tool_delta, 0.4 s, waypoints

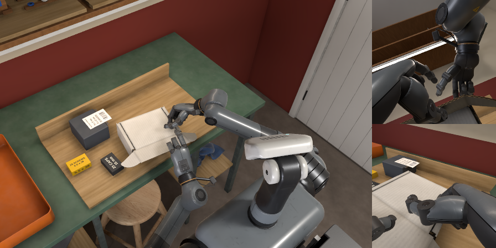R 19 1068 899, -33 90 -30, -67 0 75, 0, tips 77 44 99, 24 57 123, 6 44 75, -13 40 67. L 26 1041 806, -33 27 91, 21 96 -20, 37, tips 17 -11 124, 27 -84 125, 6 -44 75, -13 -40 66. Base. Camera 1167, 5 76 65, 100 -6 0

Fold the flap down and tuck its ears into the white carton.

R498499503501500500501t500501500i500500500m500500499r500500500 L497521505500500500501t500501499i500500500m500500500r500500500 B500500500
